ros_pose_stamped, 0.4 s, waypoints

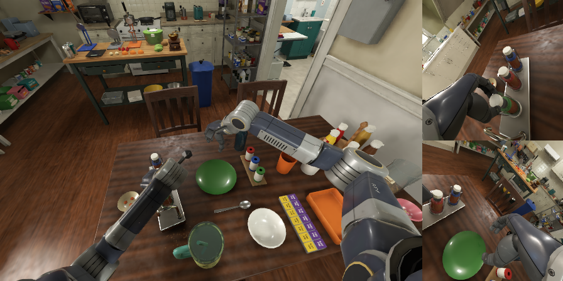R 573 -53 289, 0 0 -100, 85 53 0, 55, tips 15 12 124, 24 82 126, 6 82 125, -10 40 66, -21 39 60. L 446 168 190, 0 0 -100, -57 -82 0, 24, tips 16 -27 124, 24 -66 126, 6 -65 125, -10 -43 56, -22 -42 51. Base. Camera 115 -6 778, 70 -5 -71, -7 -100 0
right_pose: {position: {x: 0.5728, y: -0.0528, z: 0.2894}, orientation: {x: 0.487, y: 0.873, z: 0.000, w: 0.000}}
right_gripper: {position: 0.0552}
right_thumb: {thumb_x: 0.0153, thumb_y: 0.0120, thumb_z: 0.1243}
right_index: {index_x: 0.0236, index_y: 0.0819, index_z: 0.1257}
right_middle: {middle_x: 0.0060, middle_y: 0.0823, middle_z: 0.1252}
right_ring: {ring_x: -0.0098, ring_y: 0.0399, ring_z: 0.0663}
right_little: {little_x: -0.0214, little_y: 0.0393, little_z: 0.0596}
left_pose: {position: {x: 0.4461, y: 0.1676, z: 0.1900}, orientation: {x: 0.955, y: -0.297, z: 0.001, w: 0.002}}
left_gripper: {position: 0.0239}
left_thumb: {thumb_x: 0.0156, thumb_y: -0.0267, thumb_z: 0.1242}
left_index: {index_x: 0.0236, index_y: -0.0659, index_z: 0.1255}
left_middle: {middle_x: 0.0061, middle_y: -0.0653, middle_z: 0.1250}
left_ring: {ring_x: -0.0099, ring_y: -0.0428, ring_z: 0.0559}
left_little: {little_x: -0.0218, little_y: -0.0417, little_z: 0.0508}
base: {forward: 0.0000, left: 0.0000, turn_left: 0.000}

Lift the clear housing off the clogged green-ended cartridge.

right_pose: {position: {x: 0.5731, y: -0.0520, z: 0.2893}, orientation: {x: 0.487, y: 0.873, z: -0.001, w: 0.000}}
right_thumb: {thumb_x: 0.0154, thumb_y: 0.0116, thumb_z: 0.1243}
right_index: {index_x: 0.0236, index_y: 0.0821, index_z: 0.1257}
right_middle: {middle_x: 0.0068, middle_y: 0.0828, middle_z: 0.1252}
right_ring: {ring_x: -0.0098, ring_y: 0.0403, ring_z: 0.0661}
right_little: {little_x: -0.0209, little_y: 0.0390, little_z: 0.0589}
left_pose: {position: {x: 0.4466, y: 0.1682, z: 0.1975}, orientation: {x: 0.950, y: -0.313, z: 0.001, w: 0.002}}
left_gripper: {position: 0.0086}
left_thumb: {thumb_x: 0.0214, thumb_y: -0.0682, thumb_z: 0.1040}
left_index: {index_x: 0.0203, index_y: -0.0425, index_z: 0.1165}
left_middle: {middle_x: 0.0052, middle_y: -0.0446, middle_z: 0.1148}
left_ring: {ring_x: -0.0102, ring_y: -0.0422, ring_z: 0.0561}
left_little: {little_x: -0.0211, little_y: -0.0409, little_z: 0.0515}
base: {forward: 0.0001, left: -0.0001, turn_left: 0.000}
